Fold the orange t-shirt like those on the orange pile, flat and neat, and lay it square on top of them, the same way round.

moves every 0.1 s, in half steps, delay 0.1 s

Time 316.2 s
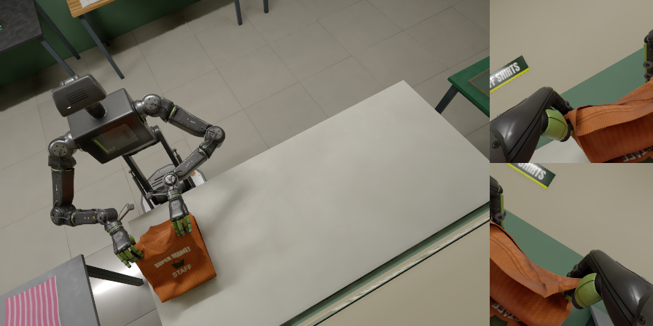C562 R353807304549570447536429439004t516528624i521547625m502547626r488547621l472588610e248815356 L395807327515570430470571564003t516468625i522450626m505450626r487453622l472412610e427798438

R510468478504498502500 L510468481504498502500
R511466475504498502500 L510468478504498502500
R513468474504498502500 L512468477505498501500
R512468472505498501500 L512466477504500502500e500466479
R513468471505498501500 L511468475504500502500e496470477
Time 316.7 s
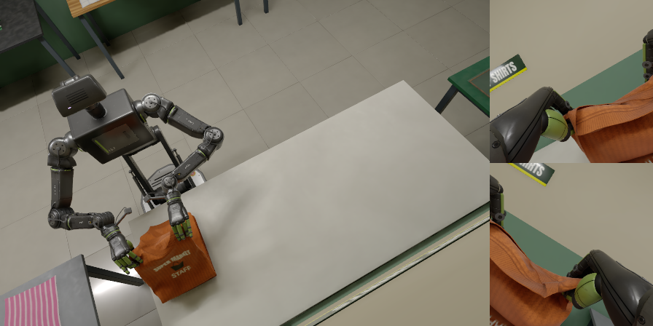C562 R356800298548573451538432437004t516528624i521547625m502547626r488547621l472588610e252809352 L398800321515573433468567566003t516468625i522450626m505450626r487453622l472412610e427794433

R513468471504498502500 L512468472504498502500e492476474
R513470471504500502500 L512468472504498502500
R514470469504500502500 L514468473505498501500
R517470469504498502500 L513468471505498501500
R516470468504498502500 L515470470504498502500
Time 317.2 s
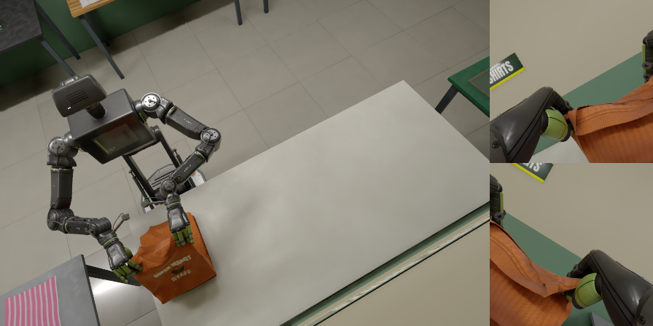C562 R361792289547576455540436434004t516528624i521547624m502547625r488547621l472588610e260799346 L402792313514576437465563569003t516468625i522450626m505450626r487453622l472412610e425785426

R514472469504498502500 L515472470504498502500
R514474469504498502500 L515472470504498502500
R514474469 L515474470
R516472468503500501500 L515472470503498501500
R516474468503500501500 L514474469
